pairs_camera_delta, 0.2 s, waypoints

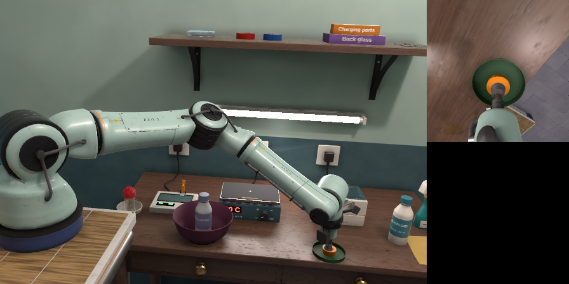R 335 312 1085, 12 89 45, 66 27 -70, 0. Camera 1415, 3 -94 -33

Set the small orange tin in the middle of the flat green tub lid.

position x=+0 y=+0 z=+0 rotation rx=+0.5 ry=+0.1 rz=-0.3 grip=+40
